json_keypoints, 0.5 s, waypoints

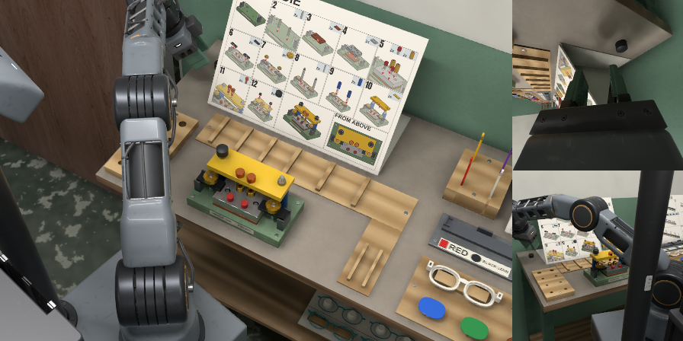R 543 377 90, 38 -34 -86, 66 76 -1, 37. Base. Camera -248 -487 1152, 47 41 -78, 67 -74 1
{"arm": {"points": [497.1, 417.9, 193.2, 524.6, 355.8, 90.3, 561.7, 398.5, 90.0]}, "base": [0.0, 0.0, 0.000]}

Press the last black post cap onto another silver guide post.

{"arm": {"points": [554.3, 418.9, 144.7, 598.8, 357.3, 47.6, 629.2, 405.0, 47.7]}, "base": [-0.1, 0.0, 0.000]}
